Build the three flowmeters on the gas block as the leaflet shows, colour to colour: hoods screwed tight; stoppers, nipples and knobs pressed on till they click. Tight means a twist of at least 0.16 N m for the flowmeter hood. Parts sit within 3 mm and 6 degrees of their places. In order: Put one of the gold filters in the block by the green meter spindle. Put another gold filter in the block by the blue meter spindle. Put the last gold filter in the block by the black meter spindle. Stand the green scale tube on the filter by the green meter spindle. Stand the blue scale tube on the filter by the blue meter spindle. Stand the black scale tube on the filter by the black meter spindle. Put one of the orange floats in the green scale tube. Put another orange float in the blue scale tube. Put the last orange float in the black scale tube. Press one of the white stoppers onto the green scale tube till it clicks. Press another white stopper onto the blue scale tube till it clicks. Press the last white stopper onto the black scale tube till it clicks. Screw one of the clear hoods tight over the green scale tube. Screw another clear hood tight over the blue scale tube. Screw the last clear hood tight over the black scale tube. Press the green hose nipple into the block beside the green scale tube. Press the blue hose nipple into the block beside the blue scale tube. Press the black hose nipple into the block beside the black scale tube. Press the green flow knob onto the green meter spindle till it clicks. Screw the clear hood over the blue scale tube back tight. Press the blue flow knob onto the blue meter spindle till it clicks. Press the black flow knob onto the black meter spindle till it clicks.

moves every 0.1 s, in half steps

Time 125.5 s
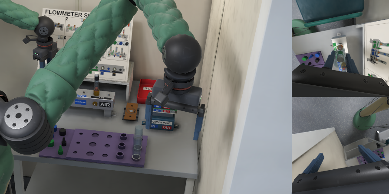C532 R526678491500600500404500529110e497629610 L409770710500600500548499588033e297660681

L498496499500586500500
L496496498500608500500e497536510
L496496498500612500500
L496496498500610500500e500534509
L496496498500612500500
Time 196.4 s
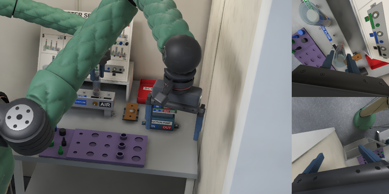C532 R526678491500600500404500529110e497629610 L464771706500600500565500576039e344677682

L496496498500460500500
L498494499500518500495
L496498498500572500500
L496498498500602500500e504538505
L498498499500612500500
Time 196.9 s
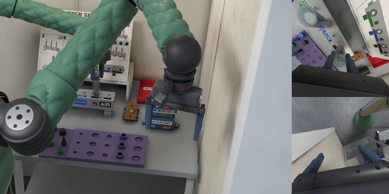C532 R526678491500600500404500529110e497629610 L464771705500600500583500556033e344678682

L498498499500610500495e505534503
L498498499498612499500
L498498499498610499504e508532502
L498498499498610499500
L499498497498610499500e506530501
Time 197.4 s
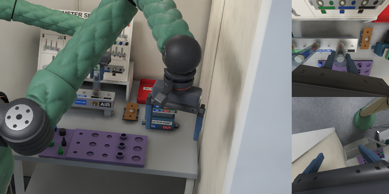C532 R526678491500600500404500529110e497629610 L464771705500600500595500469033e342683683

L499498497498610499500
L501498498498612499500e509532500
L501498498498612499500
L501498498498610499500e512528500
L501498498498610499500
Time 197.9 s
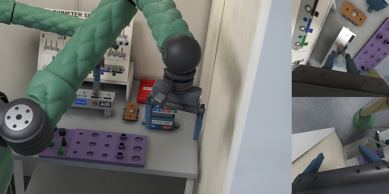C532 R526678491500600500404500529110e497629610 L464771706500600500513500401033e341687684

L501498498498612499500e512526500
L500498496498610499500
L500498496498608499500e512526500
L500498496498610499500
L500498496498612499500e514524499
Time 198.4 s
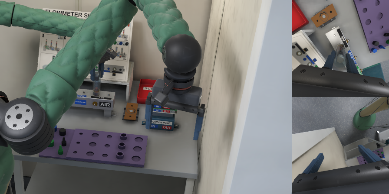C532 R526678491500600500404500529110e497629610 L464771706500600500422500437033e340691685

L500498496498610499500
L500498496498610499500e513520498
L500496496498610499500
L498496495498612499500e514522499
L498496495498612499500
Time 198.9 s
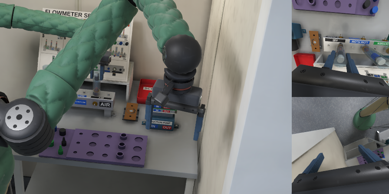C532 R526678491500600500404500529110e497629610 L464771706500600500406500534033e340694685

L498496495498582499500
L498496495498540499500
hold
hold
L496496498500500500500
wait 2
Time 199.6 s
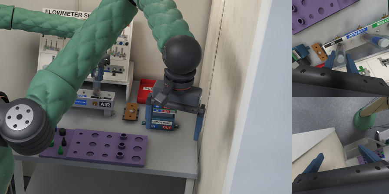C532 R526678491500600500404500529110e497629610 L464771706500600500425500566033e340695685

hold
L496496498500500500500
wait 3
L497496496500494500511
L497496496500484500500
L497496496498448499500
L497498496500412500500e515508497
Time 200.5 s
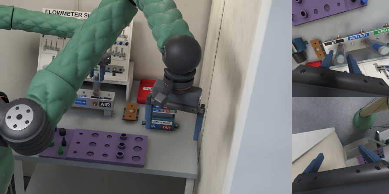C532 R526678491500600500404500529110e497629610 L464771706500600500414500552044e339696685

L498498499500394500500e518500496
L498496499500392500500
L496496498500392500500e515504497
L496496498500392500500e518496496
L496496498500390500500
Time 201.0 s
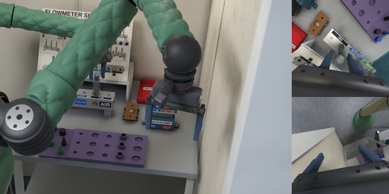C532 R526678491500600500404500529110e497629610 L464771706500600500415500448044e340693685

L496498498500392500500e520506497
L496496498500392500500e520504497
L498496499498390499500e518496496
L496496498498388499500
L496496498500386500500
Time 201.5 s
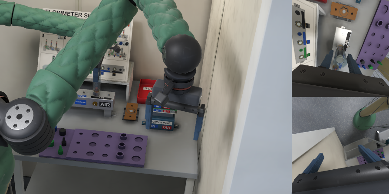C532 R526678491500600500404500529110e497629610 L464771706501600500490500400044e340690685

L496498498499388502500e521500495
L498498499499386502500
L498496499500386500500e516496495
L497496496500386500500
L496494498500386500500e516494495
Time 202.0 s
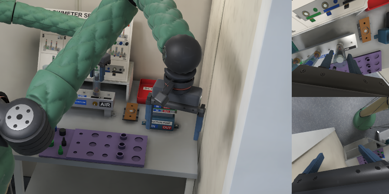C532 R526678491500600500404500529110e497629610 L464771705500600499587500450044e341687684

L496498498500384500500
L496496498500386500500e519492494
L497496496500386500500
L498494499500388500495e519494494
L499498497500386500500
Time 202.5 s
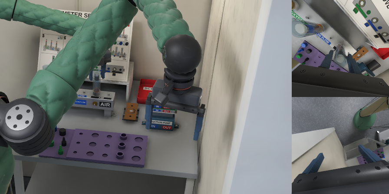C532 R526678491500600500404500529110e497629610 L464771705500600500591500542044e343682683

L498496499500386500495e522494494
L496498498500410500495
L496494498500456500500
L496496498500514500495
L496498500500568500500e508528502
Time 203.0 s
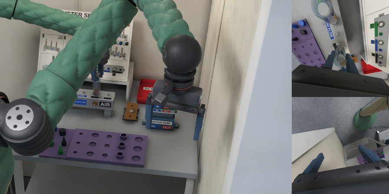C532 R527678491500600500404500529110e497629610 L464771705500600500556500583033e344679682

L496498500501600498495e507532504
L496498498501608498504
L498498499501610498500e508532502
L498498499501612498500
L498498499501612498500e512530502
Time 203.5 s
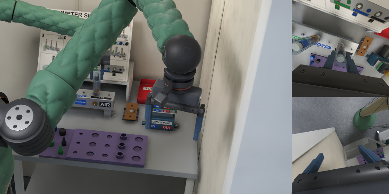C532 R526678491500600500404500529110e497629610 L464771705500600500600500490033e342684683

L500498500499610497500
L500498500499610497500e511530501
L500498500499612497500
L500498500499610497500e509526500
L501496498499612497500
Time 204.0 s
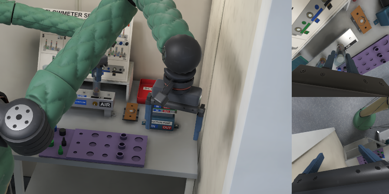C532 R526678491500600500404500529110e497629610 L463771706500600500545500410033e341688684

L501496498499612497500e509526500
L501496498499612497500
L502496496498610499500e514524499
L502496496498612499500
L502496496498612499500e514526499
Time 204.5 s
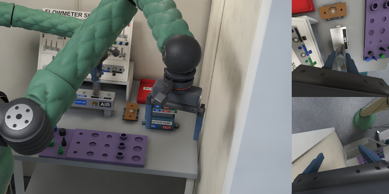C532 R526678491500600500404500529110e497629610 L464771706500600500447500415033e340691685

L500496496498612499500e514522499
L500496496498612499500
L501496494498612499500e513520498
L501496494498610499500
L499496493498610499500e513518498
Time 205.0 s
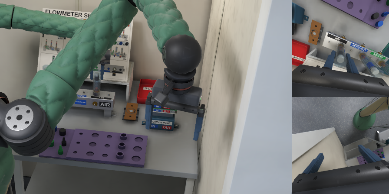C532 R526678491500600500404500529110e497630610 L464771706500600500400500501033e340694685

L499496493498610499500
L498496495498614499500e513518498
L498496495498588499500
L498496495500542500500
hold
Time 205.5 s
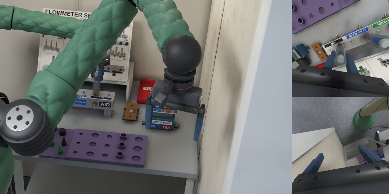C532 R526678491500600500404500529110e497630610 L464771706500600500424500565033e340696685

hold
L496496498500500500500
hold
hold
hold
L496496498500500500500
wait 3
L496496498500498500511
L497496496500496500500
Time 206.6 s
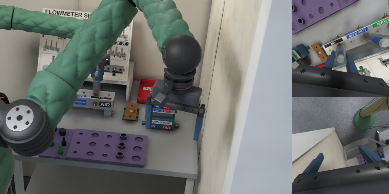C532 R526678491500600500404500529110e497630610 L464771706500600500424500566039e340696685

L497496494500484500500
L497496496500448500500
L498496499500414500500e518502496
L498498499500396500500
L497496496500390500500e520504497
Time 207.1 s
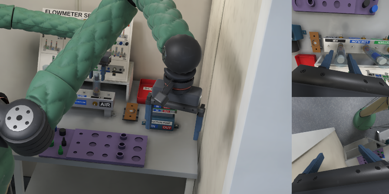C532 R526678491500600500404500529110e497630610 L464771706500600500401500516044e340695685

L495498497498390499500e517504498
L496496498498392499500
L496498498500390500500e518498496
L498498499499390502500
L498494499500392500500e518498496
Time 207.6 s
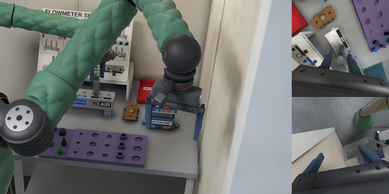C532 R526678491500600500404500529110e497630610 L464771706500600500433500425044e340692685

L496496498500388500500
L496496498500386500500e518496496
L496498498500386500500
L498496499500388500500e518502496
L496498498498386499500e518498496
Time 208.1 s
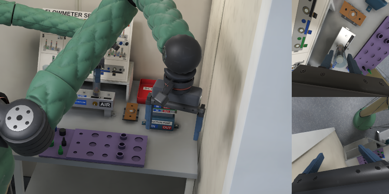C532 R526678491500600500404500529110e497630610 L464771706500600500530500405044e341689684

L496496498500384500500
L496494498500386500500e518498496
L497496496500386500500
L498496499500386500500e519496494
L499498497498386499500e523494495
